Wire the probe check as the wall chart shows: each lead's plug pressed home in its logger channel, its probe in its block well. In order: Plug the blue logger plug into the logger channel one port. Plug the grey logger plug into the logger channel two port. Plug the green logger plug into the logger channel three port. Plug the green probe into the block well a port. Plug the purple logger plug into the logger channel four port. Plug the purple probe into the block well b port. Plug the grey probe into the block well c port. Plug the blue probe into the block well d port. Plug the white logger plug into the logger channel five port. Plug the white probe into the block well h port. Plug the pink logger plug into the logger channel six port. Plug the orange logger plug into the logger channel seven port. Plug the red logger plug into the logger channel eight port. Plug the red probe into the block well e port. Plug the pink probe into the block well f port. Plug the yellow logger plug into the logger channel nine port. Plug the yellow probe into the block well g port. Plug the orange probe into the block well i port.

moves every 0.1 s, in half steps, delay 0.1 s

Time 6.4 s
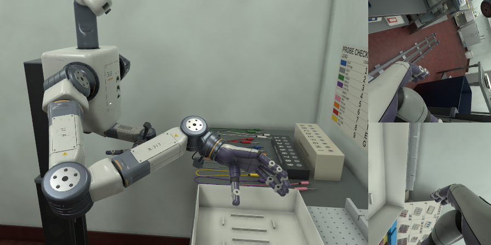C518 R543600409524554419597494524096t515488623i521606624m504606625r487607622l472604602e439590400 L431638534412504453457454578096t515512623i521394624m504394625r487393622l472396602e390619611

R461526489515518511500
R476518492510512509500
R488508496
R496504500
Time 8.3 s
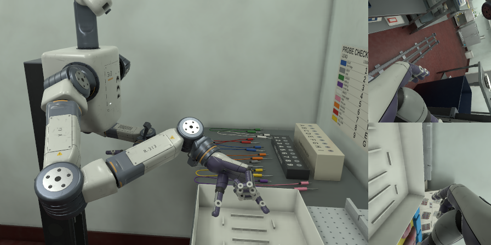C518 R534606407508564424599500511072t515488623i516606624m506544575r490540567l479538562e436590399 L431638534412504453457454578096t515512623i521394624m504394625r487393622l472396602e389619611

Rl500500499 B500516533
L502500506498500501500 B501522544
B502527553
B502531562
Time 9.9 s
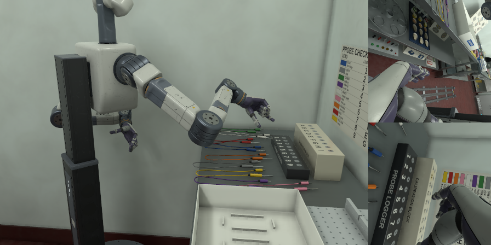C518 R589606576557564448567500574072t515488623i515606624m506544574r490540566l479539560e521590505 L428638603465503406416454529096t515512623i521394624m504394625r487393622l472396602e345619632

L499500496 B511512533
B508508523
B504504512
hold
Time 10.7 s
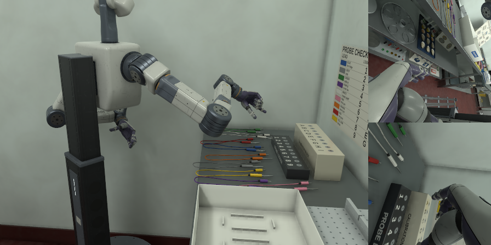C518 R589606602562564455558500581072t515488623i515606624m506544574r490540566l479539560e529590525 L426638611476504403413454520096t515512623i521394624m504394625r487393622l472396602e341619632

hold
hold
hold
R500502500 L500502500
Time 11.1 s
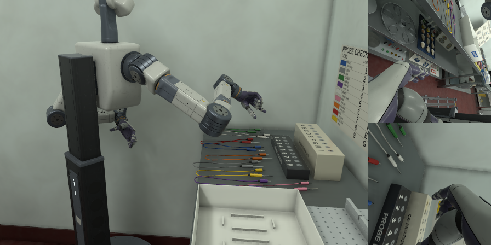C518 R589606603562564455558500581072t515488623i515606624m506544574r490540566l479539560e529590525 L426638612476503403413454520096t515512623i521394624m504394625r487393622l472396602e341619632

R500514500e500514500 L500514500e500514500
R500530500e500530500 L500530500e500530500
R500542500e500542500 L500542500e500544500
R500538500e500540500 L500538500e500542500
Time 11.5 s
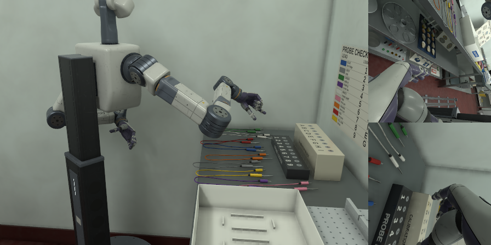C518 R589609603562564455558500581072t515488623i515606624m506544574r490540566l479539560e529592525 L426641612476504403413454520096t515512623i521394624m504394625r487393622l472396602e341622632

R500528500e500530500 L500528500e500530500
hold
hold
hold
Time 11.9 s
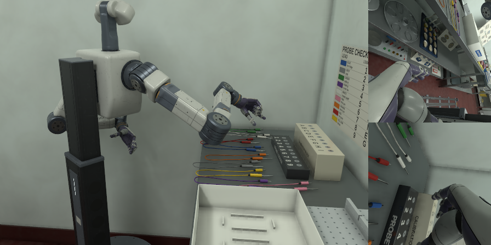C518 R589614603562564455558500581072t515488623i515606624m506544574r490540566l479539560e529598525 L426646612476503403413454520096t515512623i521394624m504394625r487393622l472396602e341628632

hold
hold
R500504500500496496500t500510502i500490502
R499508498502488493500t500512501i500489501
R497514497501478487500t500512501i500487501
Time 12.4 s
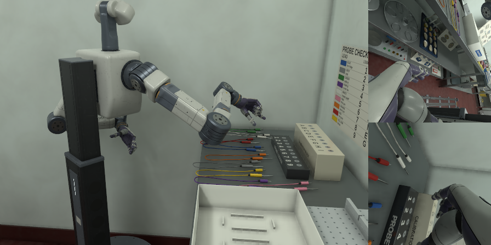C518 R589615603563564456558500582069t515490624i515603625m506544574r490540566l479539560e529598525 L426646612476503403413454520096t515512623i521394624m504394625r487393622l472396602e341628632

R496518495501468480500t500509498i500489493
R495526493501458476500t500510492i500487486
R494530491501450476500t500513484i500488483
R494534491500444478500t501510484i501490488
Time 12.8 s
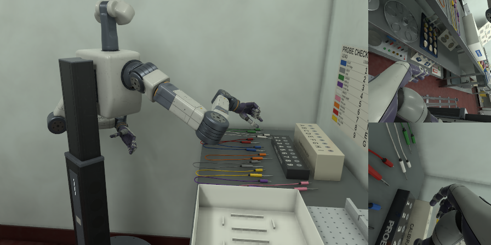C518 R589618603577556469541493591043t515506623i516584619m506544574r490540566l479539560e526593515 L426646612476504403413454520096t515512623i521394624m504394625r487393622l472396602e341628632

R495536493497440486500t501511489i501490495
R498536494493438494500t501510495i501490499
R498536494490440502500t501511498i501495500
R500540494488444509500t501509500i501495500
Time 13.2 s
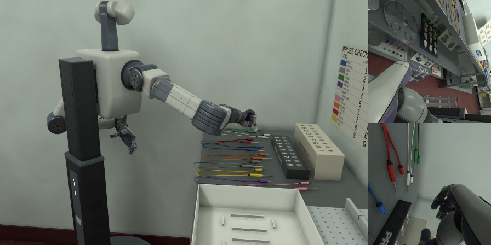C518 R589624603588547501503493600022t517520607i517571607m506544574r490540566l479539560e522579503 L426646612476504403413454520096t515512623i521394624m504394625r487393622l472396602e341628632

R502542493489452515500t499498500i500498499l500500499
R502538495491466514500t500502499i501492497m500500498r500501498l500500498
R503530497494478511500t500499500i500499500m500500501r500501500l501500500
R501528497495486509500t501502500m500500501
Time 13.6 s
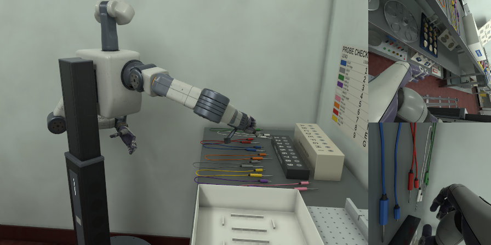C518 R588632602581554524472499596015t517525606i518565606m506544574r490540566l478539559e524569502 L426646612476504403413454520096t515512623i521394624m504394625r487393622l472396602e341628632

R501524497t500502500i500499501m500500501l500500501
R499520498499496503500t501509497i502491497m500500497r500500497l500500498
R497514499t500501500i500500501m500500499r500499500l500501500
Rt500499501m500500501l500500501
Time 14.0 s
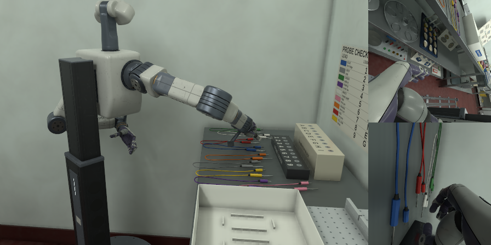C518 R588637602577557528466500594009t517529606i518562606m506544574r490541566l479539559e526568504 L426646612476503403413454520096t515512623i521394624m504394625r487393622l472396602e341628632

R500502500l500500501
hold
Rt500499500i499502500r500501500
R507508502500502500500
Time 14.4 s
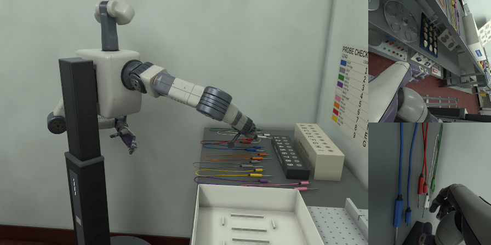C518 R588637602577557528465500594011t517529606i518565608m506544574r490540566l478539560e526569504 L426646612476504403413454520096t515512623i521394624m504394625r487393622l472396602e341628632

R516520502500504500500
R523530504500506500500
R527534504500508500500
R520532503
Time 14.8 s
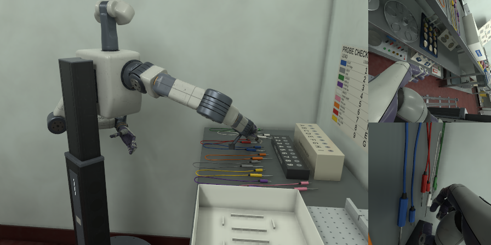C518 R591640603577557527467500595012t517528606i517566608m506544574r490540566l479539560e527572505 L426646612476504403413454520096t515512623i521394624m504394625r487393622l472396602e341628632

R511530502
R502528499
R500524500
R498520501
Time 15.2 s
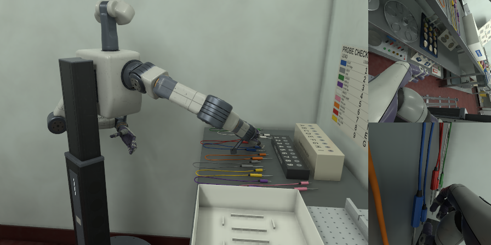C518 R594646603578557525470500595012t517528606i517566608m506544574r490540566l479539560e527578507 L426646612476504403413454520096t515512623i521394624m504394625r487393622l472396602e341628632

R500514500
R500510500
R500506500
hold
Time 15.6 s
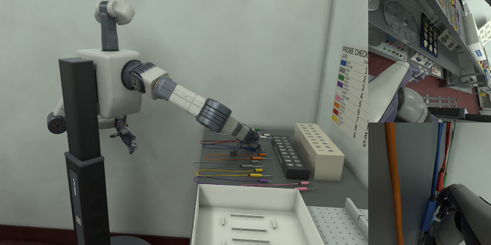C518 R593649603578557525470500595012t517528606i517566608m506544574r490540566l479539560e526580508 L426646612476504403413454520096t515512623i521394624m504394625r487393622l472396602e341628632

hold
R500502500t501505501i501495500
R500500500
Rt501504500i501495500
Rt501502500i501495500
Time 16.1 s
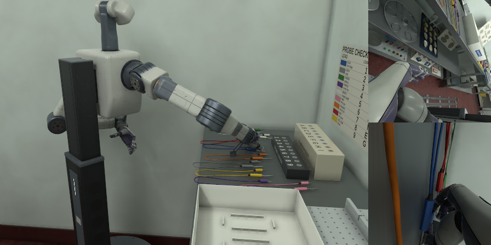C518 R593649603578557525470500595008t517531607i518563608m506544574r490540566l479539560e526580508 L426646612476504403413454520096t515512623i521394624m504394625r487393622l472396602e341628632

Ri500495500
Rt500502500i500495500
Rt500501500i500499500
Rt501506497i501493496m500500498r500500499l500500499
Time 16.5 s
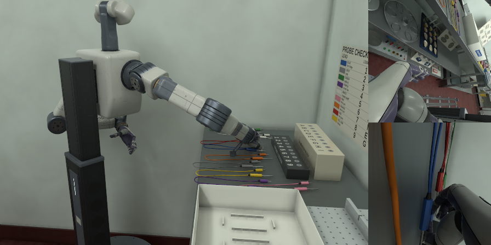C518 R593649603578557525470500595004t517533607i518559608m506543574r490540566l479539560e526580508 L426646612476504403413454520096t515512623i521394624m504394625r487393622l472396602e341628632

Rt502513492i503486491m500500497r500500497l501500497
Rt503516490i504484489m500500497
Rt503517489i504484489m500500497r500500497l501501497
Rt503519489i504483489m500500497r500500497l501501497
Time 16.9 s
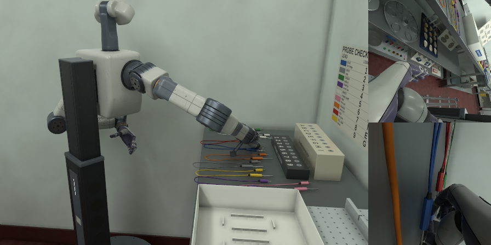C518 R593649603578557525470500595002t517534606i518557607m506544572r490540564l479539557e526580508 L426646612476504403413454520096t515512623i521394624m504394625r487393622l472396602e341628632

Rt503520487i504481488m500500497
Rm500500497r500500497l500500498
Rt503520487m500500497r500500497l500500498
hold
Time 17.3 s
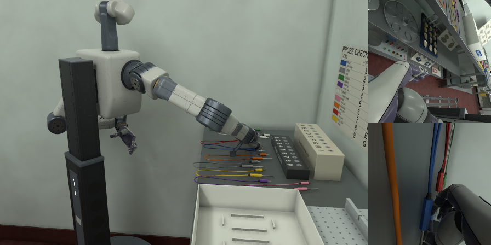C518 R593649603578557525470500595002t517534606i519557608m506544568r490540561l479540554e526580508 L426646612476504403413454520096t515512623i521394624m504394625r487393622l472396602e341628632

Rm500500497r500501497l500501498
hold
hold
Rt502512494i502489494
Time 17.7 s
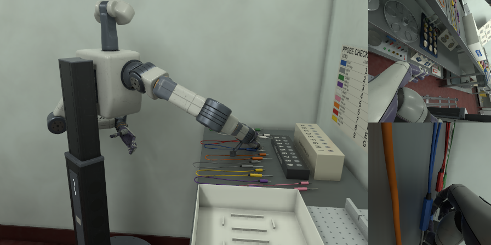C518 R593649603578557525470500595002t517534607i519557608m507544565r490541557l479541552e526580508 L426646612476504403413454520096t515512623i521394624m504394625r487393622l472396602e341628632

Rt500501500i500499500m500500501r500499501l500499501
Rt500498500i500502500
Rt500495501i499504500
hold
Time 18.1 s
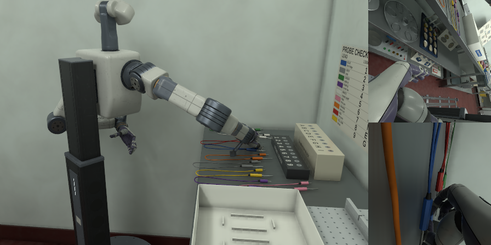C518 R593649603578557525470500595003t517533607i519558608m507544565r491540558l478540552e526580508 L426646612476504403413454520096t515512623i521394624m504394625r487393622l472396602e341628632

Rt500497500
Ri500502500
Rt501499499
hold
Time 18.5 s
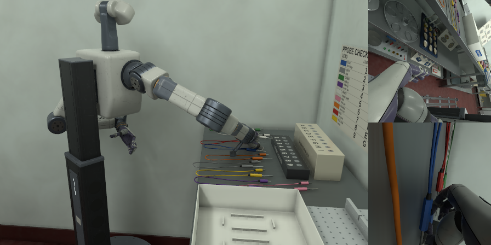C518 R593649603578557525470500595008t516529607i518561608m506544565r491540558l478540553e526580508 L426646612476504403413454520096t515512623i521394624m504394625r487393622l472396602e341628632

R500504500i500501501
R500506500
hold
hold
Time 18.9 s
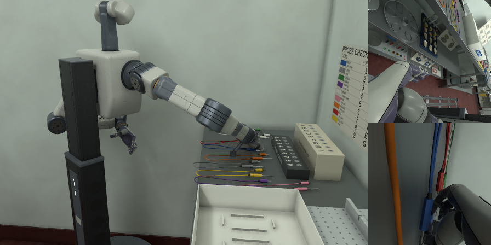C518 R593649603578557525470500595009t517529606i518561607m506544565r491540558l478540553e526580508 L426646612476504403413454520096t515512623i521394624m504394625r487393622l472396602e341628632

hold
R500504500t501504501i500496501m500500509r500500508l501499507
R500502500
Rt500505500i500495500
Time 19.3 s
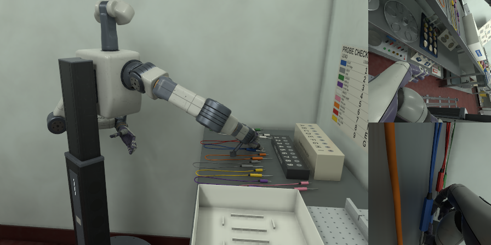C518 R593649603578557525470499595008t517529606i518561608m507543567r491540560l479539554e526580508 L426646612476504403413454520096t515512623i521394624m504394625r487393622l472396602e341628632

R504502499t501504500i501494500
Rt501502498i501496498
Rt501510494i502490493m500500498r499501498l500501498
Rt502517489i503484488m500500497r500500497l500500497
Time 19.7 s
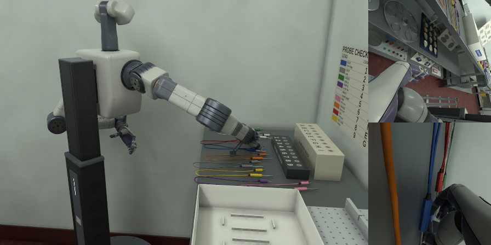C518 R593649603578557525470500595003t517533607i518557609m507544574r491540566l479539559e526580508 L426646612476504403413454520096t515512623i521394624m504394625r487393622l472396602e341628632

Rt503520488i504483488m500500497
Rt503520488i504481488m500500497r500500497l501500498
R500502500t503520488m500500497r500500497l501501498
Rm500500497l501501498
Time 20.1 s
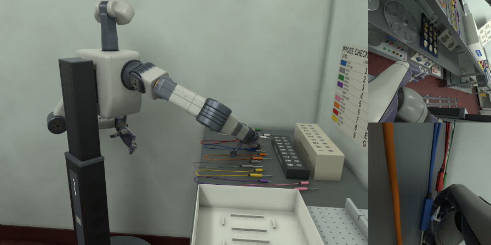C518 R593649603578557525470500595002t517534606i519557608m507544571r490540563l479539556e526580508 L426646612476504403413454520096t515512623i521394624m504394625r487393622l472396602e341628632

R500500500t503521487i504481487m500500497r500500497l500500498
R500494500
R500482500500502500500m500500497r500501497l500500498
R498464501t502517490i503484490m500500497l500501498
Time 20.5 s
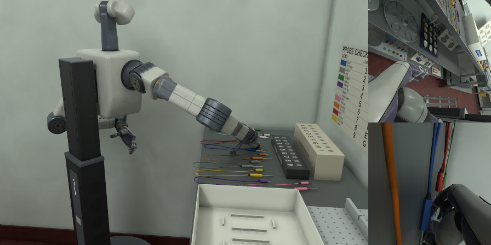C518 R593649603578558525470500595002t517534607i519557608m507544567r490540559l479540554e526580508 L426646612476504403413454520096t515512623i521394624m504394625r487393622l472396602e341628632

R498448501505506502500t502512493i502488493m500500497r500501497l500501498
R503436501511514506500t502510494i502491495m500501497l500501498
R505436502520524512500r499501499
R511436502528534517500i498491494m500501499r499502499l500501499
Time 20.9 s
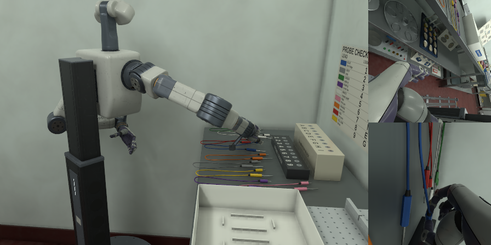C518 R593640603578558523474496596001t517534606i522556608m507544563r491541556l479541551e526575506 L426646612476503403413454520096t515512623i521394624m504394625r487393622l472396602e341628632

R515444500536540520500
R522448500540544521500
R523458499541546523500t502510494i502489494e471566498
R523464499541548523500t502513493i503488493
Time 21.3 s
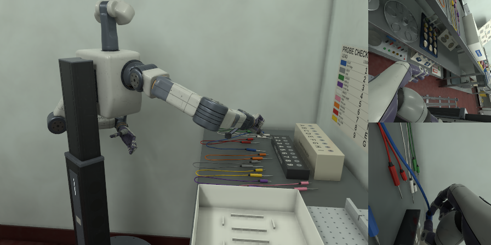C518 R596629603575564517500474597002t518534607i518557608m507545562r490543555l478542550e522579503 L426646612476504403413454520096t515512623i521394624m504394625r487393622l472396602e341628632

R523474499539548523500t502515491i502486491
R522480500541548523500t502513493i502488493
R522484500541546523500t502515491i503486491
R522488500541546523500t502513493i502488493
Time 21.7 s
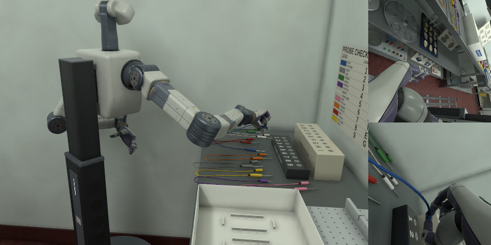C518 R600624603569572513534452581002t518534607i519557608m507545562r490543555l478542550e517594506 L426646612476504403413454520096t515512623i521394624m504394625r487393622l472396602e341627632

R523490499539546523500t501510495i502491495
R523496499539548523500t501511494i501490494
R523496499539548523500t501510494e483576573
R521498498541548523500t502511494i502490494e486568579
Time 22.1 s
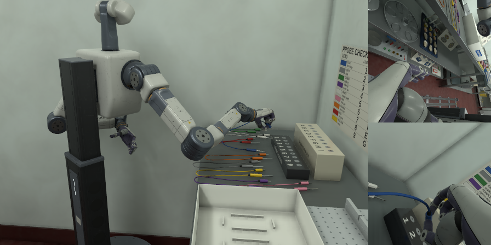C518 R604622602560579513564442551002t518534607i518557608m507545562r490543555l478542550e513610516 L426646612476504403413454520096t515512623i521394624m504394625r487393622l472396602e341627632

R523498498541548523500t501510494e489558582
R523500498539548523500t501512493i502489493
R523502498539546523500t502514492i503487492
R523502498538546521500t502516490i503485490
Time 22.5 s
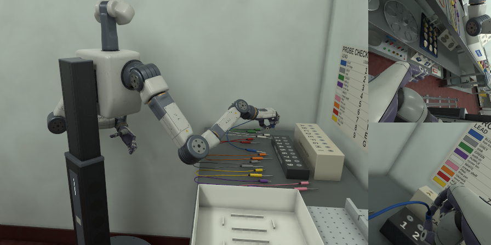C518 R608622602552584518583446512002t518534607i518557608m507545562r490543555l478542550e510622531 L426646612476504403413454520096t515512623i521394624m504394625r487393622l472396602e341628632

R523502498539548523500t503518489i504484489
R521500498539548523500t502520487i504482487
R521500498541548523500t503521487i504481487
R520502496539546523500e515498578
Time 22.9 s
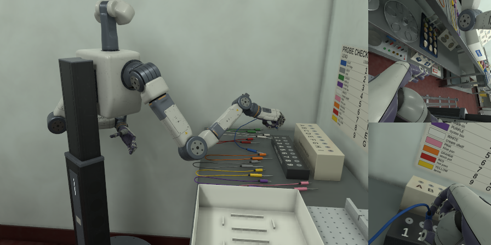C518 R612623602545586525588462472002t518534607i518556608m507545562r490543555l478542550e510627548 L426646612476504403413454520096t515512623i521394624m504394625r487393622l472396602e341628632

R522502496537546522500
R520506496536542520500t503519488i504483488
R516516498531536518500t502517489i503484489
R512522497523528515500t502515490i503486491
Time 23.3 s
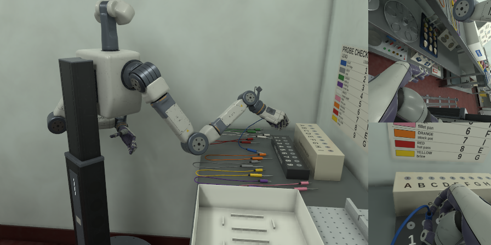C518 R616623602541584534579486440002t518534607i518556608m507545562r490543555l478542550e513627563 L426646612476504403413454520096t515512623i521394624m504394625r487393622l472396602e341628632

R508526499514520509500t501511493i502490494
R504524499509510505500t501510494i501491494
R502518499
Ri502491495
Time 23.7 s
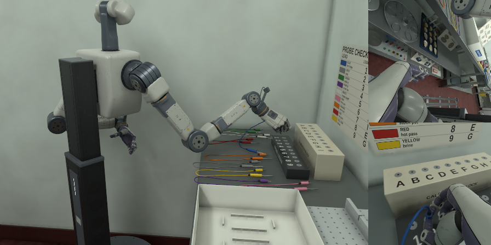C518 R617628602540583539570500429002t518534607i519557608m507545562r490543555l478542550e513626569 L426646612476504403413454520096t515512623i521394624m504394625r487393622l472396602e341628632

hold
hold
hold
R500500500
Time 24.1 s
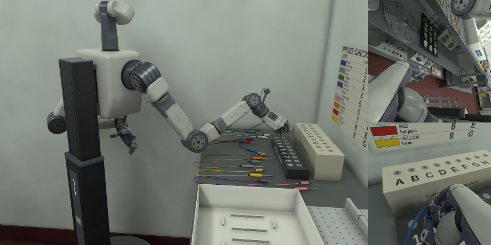C518 R617629602540583539570500429002t518534606i520557608m507545562r490543555l478542550e512626569 L426646612476504403413454520096t515512623i521394624m504394625r487393622l472396602e341628632

R501500502
R505502507498502501500
R512506515497502499500
R520510524496500500500
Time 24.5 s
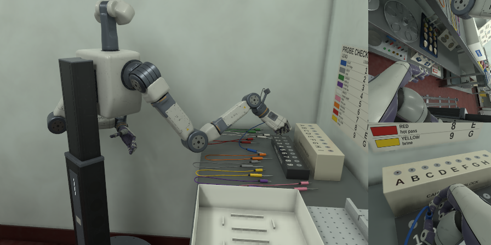C518 R618629602540583539570500428002t518534606i520557608m507545562r490543555l478542550e513626569 L426646612476504403413454520096t515512623i521394624m504394625r487393622l472396602e341628632

R526514533494500500500
R524512529494500500500
R518510523
R509508512497500499500
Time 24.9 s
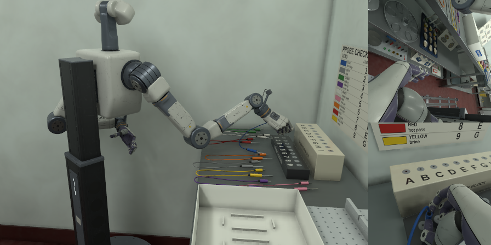C518 R622631607540585536570497428002t518534606i520557608m507545562r490543555l478542550e516623573 L426646612476504403413454520096t515512623i521394624m504394625r487393622l472396602e341628632

R504510505
R500512500
R500514500
R500512500
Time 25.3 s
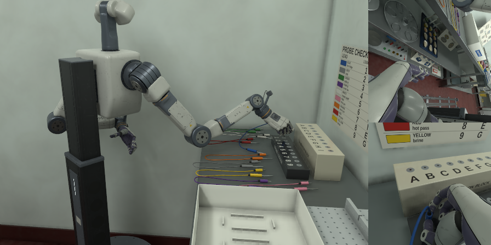C518 R623633609540585535570496428002t518534606i520557608m507545562r490543555l478542550e516623574 L426646612476504403413454520096t515512623i521394624m504394625r487393622l472396602e341628632

R500512500
R500512500
R500512500
R500512500t502510495i500489494
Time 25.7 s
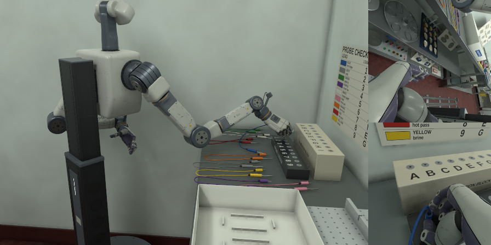C518 R623635609540585535570496428002t518534606i520557608m507545562r490543555l478542550e515623574 L426646612476504403413454520096t515512623i521394624m504394625r487393622l472396602e341628632

Rt503512493i501487492
Rt503514492i503486492
Rt502517490i504484490
Rt502518489i504483489
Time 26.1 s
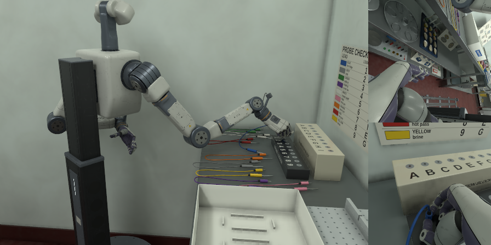C518 R623636608541585535570496428002t519534606i518557608m507545562r490543555l478542550e515623574 L426646612476504403413454520096t515512623i521394624m504394625r487393622l472396602e341628632

R498510501t501520487i504481486
R498514501
R501520502
R501522502
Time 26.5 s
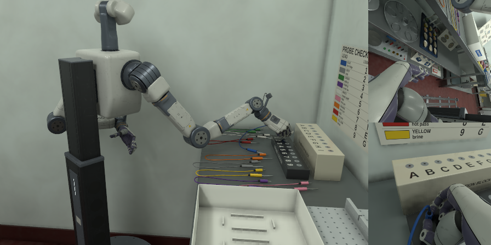C518 R623636608541585535570496428002t519534606i519557608m507545562r490543555l478542550e515623574 L426646612476504403413454520096t515512623i521394624m504394625r487393622l472396602e341628632

R501526502
R500530500
R501532502
hold
